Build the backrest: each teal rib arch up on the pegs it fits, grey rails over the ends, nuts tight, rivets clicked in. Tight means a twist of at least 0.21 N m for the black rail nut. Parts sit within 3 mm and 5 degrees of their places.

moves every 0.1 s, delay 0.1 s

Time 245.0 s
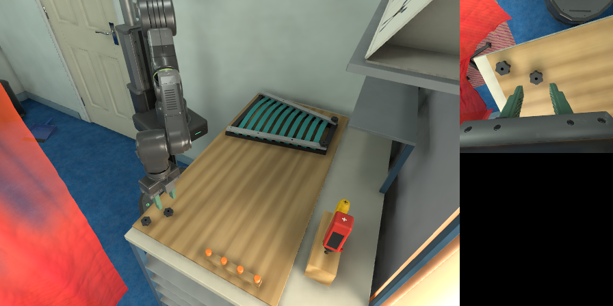C542 R453669378500600500564500577043e451555452

R500524502
R500528501
R500525501
R499521502
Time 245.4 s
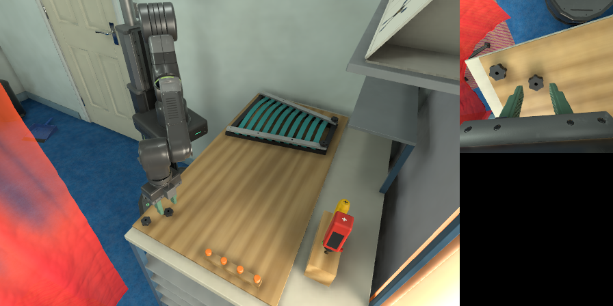C542 R453679378500600501564500577043e453559446

R500516502
R500508501
R500502501
hold
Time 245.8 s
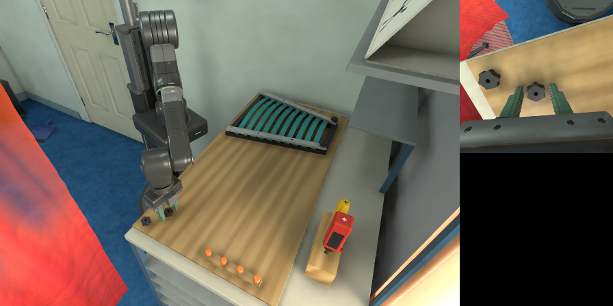C542 R453685378500600501564500577043e453561444

R500499501499500500460
R500499501499500500460
R500499501500500500460
hold
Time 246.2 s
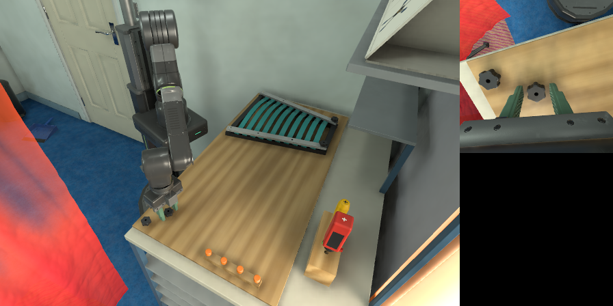C542 R453685378500600500564500577028e453561444

R500499502500500500472
hold
hold
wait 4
R500485501
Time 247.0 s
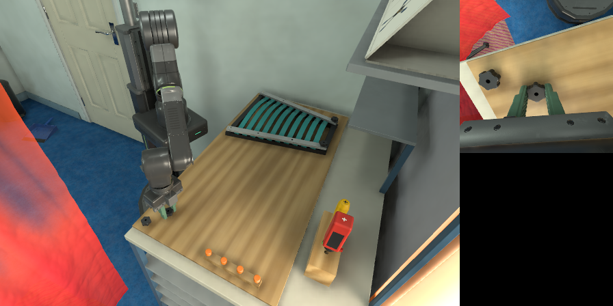C542 R453685378500600500564500577028e453561444

R501471502
R504460509
R507459518500497500500
R511471527500480500500
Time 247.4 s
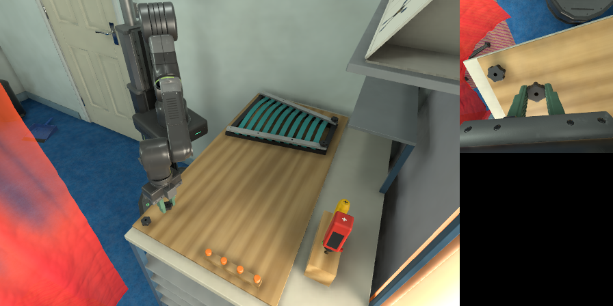C542 R454672380500600500564500577028e452553454

R515486533500462500500
R519495540500454500500
R521497547500454500500
R522497551500455500500
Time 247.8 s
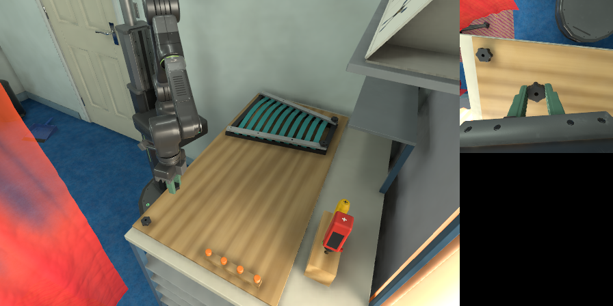C542 R461667395500600499515501599028e454546467

R523497551500455500500
R523497551501455500500
R522498550501455500500
R522498550500454500500
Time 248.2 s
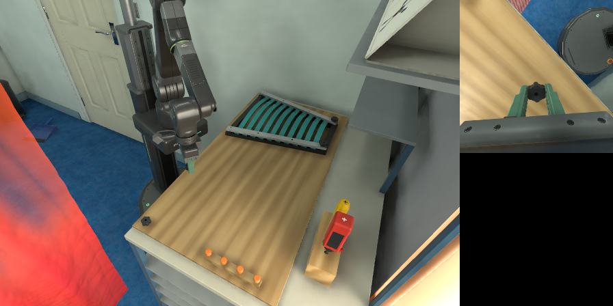C542 R471666416500600500450500587028e455540481

R523497550500454500500
R523497550501455500500
R522497549501455500500
R522498549500455499500
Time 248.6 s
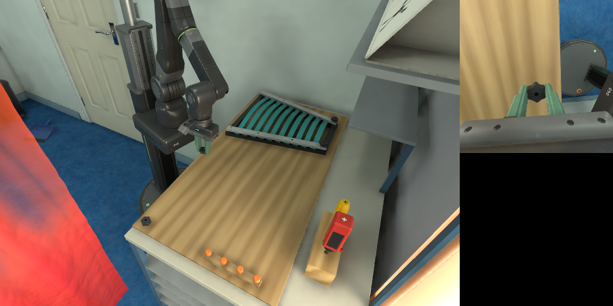C542 R481665437499600500407500536028e454537495

R523498550500455499500
R523497550501455500500
R523497550501455500500
R523498549501455500500
